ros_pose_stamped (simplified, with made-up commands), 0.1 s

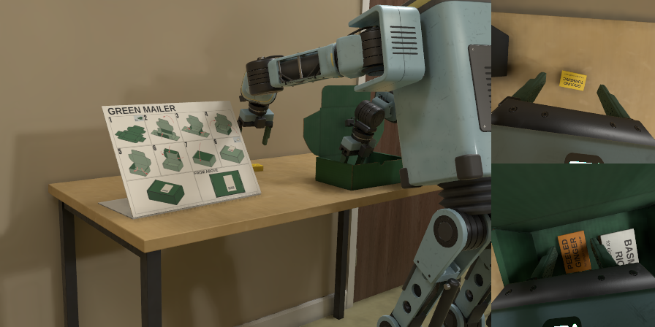R 424 76 36, 38 8 -92, 23 -97 1, 64. L 674 324 105, 36 3 -93, 8 -100 -1, 98. Base. Camera -1094 1027 379, 92 -35 -18, -36 -93 1
right_pose: {position: {x: 0.4243, y: 0.0758, z: 0.0357}, orientation: {x: -0.974, y: -0.116, z: -0.195, w: 0.018}}
right_gripper: {position: 0.0637}
left_pose: {position: {x: 0.6736, y: 0.3237, z: 0.1046}, orientation: {x: -0.982, y: -0.037, z: -0.186, w: 0.010}}
left_gripper: {position: 0.0981}
base: {forward: 0.0000, left: 0.0000, turn_left: 0.000}

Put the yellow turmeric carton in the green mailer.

right_pose: {position: {x: 0.4252, y: 0.0754, z: 0.0897}, orientation: {x: -0.974, y: -0.116, z: -0.196, w: 0.018}}
left_pose: {position: {x: 0.6741, y: 0.3192, z: 0.0616}, orientation: {x: -0.982, y: -0.037, z: -0.185, w: 0.011}}
